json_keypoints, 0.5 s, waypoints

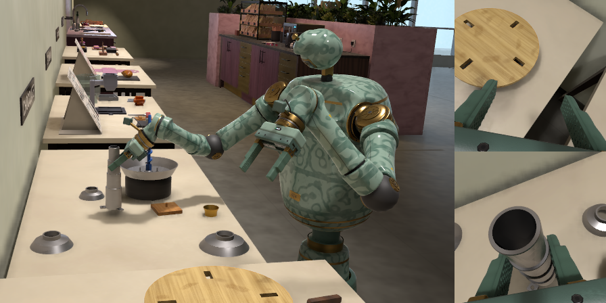R 653 -355 174, 68 -31 -67, -43 -90 -1, 41. L 551 375 348, 69 15 -71, 21 -98 0, 78. Base. Camera 1249 1429 708, -49 -84 -24, -87 49 5
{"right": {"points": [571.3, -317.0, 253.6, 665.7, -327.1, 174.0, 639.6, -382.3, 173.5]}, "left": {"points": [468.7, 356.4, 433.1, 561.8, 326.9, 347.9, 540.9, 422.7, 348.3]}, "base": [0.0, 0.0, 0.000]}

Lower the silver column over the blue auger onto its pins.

{"right": {"points": [550.1, -381.7, 443.3, 643.6, -387.0, 363.4, 625.0, -438.7, 363.9]}, "left": {"points": [468.4, 356.3, 433.2, 561.4, 326.8, 347.9, 540.6, 422.5, 348.3]}}
